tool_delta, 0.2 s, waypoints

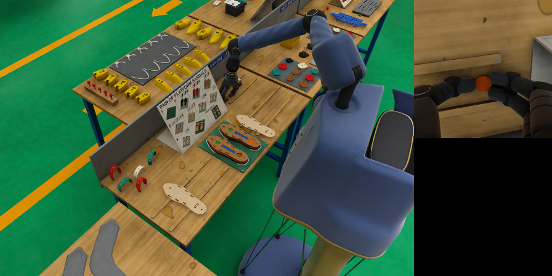R 133 1480 1658, -8 99 -7, -73 -11 -67, 19, tips 0 -23 158, 15 19 160, -15 19 160. Base. Camera 1484, 0 74 67, 100 0 0

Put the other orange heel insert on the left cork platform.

R500500494500500500485t500509496i500492496m500491496 B500500500
